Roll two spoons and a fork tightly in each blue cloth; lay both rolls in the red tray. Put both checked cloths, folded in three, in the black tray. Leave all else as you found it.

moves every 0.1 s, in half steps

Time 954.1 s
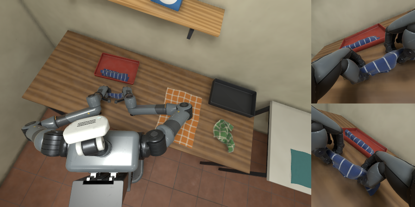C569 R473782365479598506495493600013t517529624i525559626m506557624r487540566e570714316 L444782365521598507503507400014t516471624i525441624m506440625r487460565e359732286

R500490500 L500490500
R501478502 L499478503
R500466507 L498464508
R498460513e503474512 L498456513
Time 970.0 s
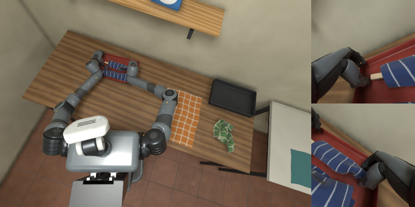C569 R481781423483598507518496598026t517525624i525567625m506567625r487540566e547708333 L424779443506592538504538408045t517484623i526423625m506422624r487460567e392735318

Rt500503499m500498499r500500497
Ri500497500
Rm500498500r500500497 Lm500501500
Rt500501500r500501498 Lm500501501
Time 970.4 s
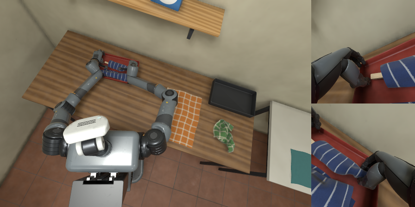C569 R481781423483598507518496598021t517528623i525565624m506565624r487540563e547708333 L424779443506592538504538408045t517484623i526423625m506422624r487460567e392735318

Rr500501498
Rt500501500i500499500m500499500
hold
Rr500500501
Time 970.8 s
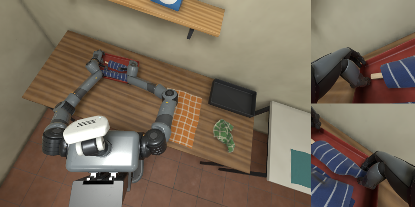C569 R481781423483598507518496598020t517528623i525564624m506564624r487541562e547708333 L424778443506592538504538408045t517484623i526423625m506423625r487460567e392734318

hold
Rt500499500r500499502
Lm500500499
Rr500500502
hold
Rr500500501
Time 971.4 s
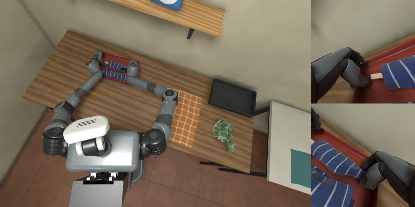C569 R481781423483598507518496598020t517527623i525564624m506564624r487541564e547708333 L424779443506592538504538408045t517484623i526423625m506422624r487460567e392735318

hold
Rr500500501
L503500501
L506498501
L508498502500502500500
L508496502500506500500
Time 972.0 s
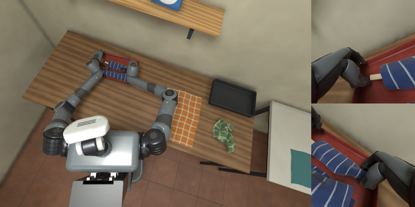C569 R481781423483598507518496598020t517527623i525564624m506564624r487541565e547708333 L425778443506592538504538407045t517484623i526423625m506422624r487460567e393734318

R500500500 L509496499500508500500
L509498499500510500500
L508500497500510500500
L508498497500510500500
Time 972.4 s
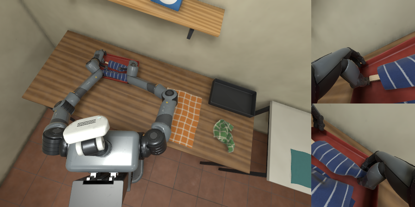C569 R481781423483598507518496598020t517527623i525564624m506564624r487541565e547708333 L427778443509592537497538407045t517484623i526423625m506423624r487460567e391733319

L508500497500510500500
L511500498500510500500
L511500498500510500500
L510498496500510500500
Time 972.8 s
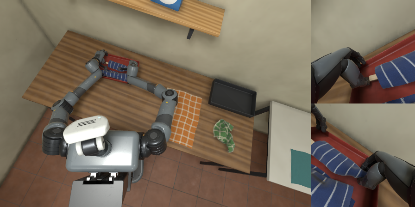C569 R481781423483598507518496598020t517527623i525564624m506564624r487541565e547708333 L429778442511592537490538408045t517484623i526423625m506423624r487460567e390732319

L510498496500510500500
L508500497500508500500
L509500499500508500500
L508500497500508500500
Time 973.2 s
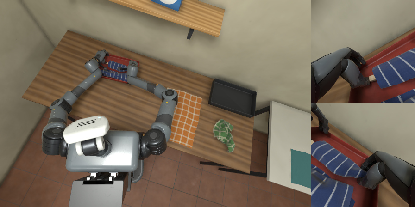C569 R481781423483598507518496598020t517527623i525564624m506564624r487541565e547708333 L431778442514592536484538409045t517484623i526423625m506423624r487460567e388730320

hold
L502500499500504500500
hold
hold
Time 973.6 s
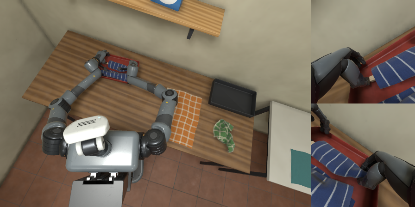C569 R481781423483598507518496598020t517527623i525564624m506564624r487541565e547708333 L432778442515592535481538409045t517484623i526423625m506423624r487460567e388729320

hold
L503498501500502500500
L504498500500504500500
L508500497498508501500
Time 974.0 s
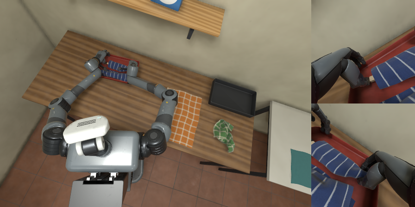C569 R481781423483598507518496598020t517527623i525564624m506564624r487541565e547708333 L432778442515592535480538410045t517484623i526423625m506423624r487460567e387729321

L510500496498510501500
L509500499500512500500
L511500498500512500500
L511500498498512501500
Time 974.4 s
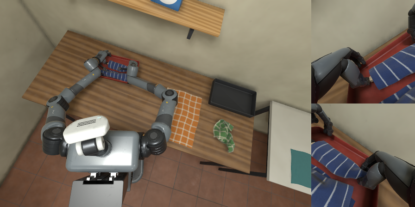C569 R481781423483598507518496598020t517527623i525564624m506564624r487541565e547708333 L434778441517593534473537411045t517484623i526423625m506423624r487460567e386725323

L510500496497512499500
L508500497499512498500
L511500498500512500500
L508500497498510501500
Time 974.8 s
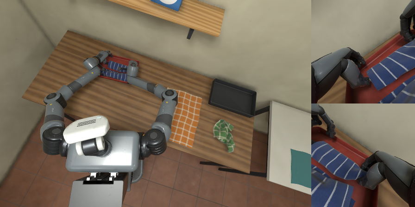C569 R481781423483598507518496598020t517527623i525564624m506564624r487541565e547708333 L436778441520593531465537414045t517484623i526423625m506423624r487460567e384720325

L508498497498508501500
L504500500500506500500
L503500501500504500500
hold
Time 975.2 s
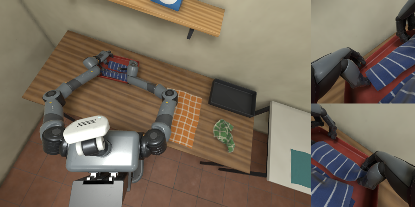C569 R481781423483598507518496598020t517527623i525564624m506564624r487541565e547708333 L437778441522593530460536416045t517484623i526423625m506423624r487460567e384717327

L502498499500502500500
hold
hold
hold
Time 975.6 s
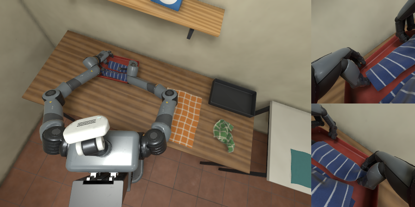C569 R481781423483598507518496598020t517527623i525564624m506564624r487541565e547708333 L438778441522593529460536416045t517484623i526423625m506423624r487460567e384716328

Rt500499500i500501500m500501500 L496498500
Rt500495501i501506501m500506501 L491496501
Rt500489501i501513501m500513501r500499501 L489492502
Rt500487500i501516500m500515500 L487488501
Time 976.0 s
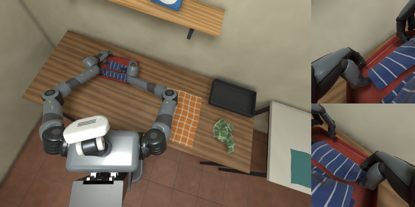C569 R481781423483598507518496598030t517523624i526569625m506569625r487541566e547708333 L436777441522593529460536416045t517484623i526423625m506423624r487460567e383715328

Rt500490500m500514500r500500501 L488482500
L494480499
Rm500502500 L496478498
Rt500498500 L493478497
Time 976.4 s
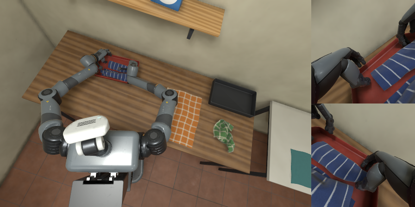C569 R481781423483598507518496598052t517514623i527581625m506582625r487540567e547708333 L434773441522593529460536416045t517484623i526423625m506423624r487460567e380713327

R500496500 L495478496e486482500
R500494500 L494480494497498499500
R500488500 L490484492493496497500
R499484498 L488488491490494495500
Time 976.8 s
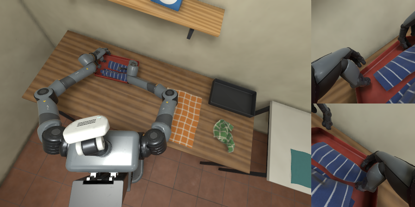C569 R481780423483598507518496598052t517512623i527581625m506581625r487540567e547707333 L433770440522593528461535415045t517484623i526423625m506423624r487460567e377710327

R500482500 L485488491488492496500
R500484500 L487490487486492497500
R500484500 L484490486486492497500
R499482498 L485490488488492496500
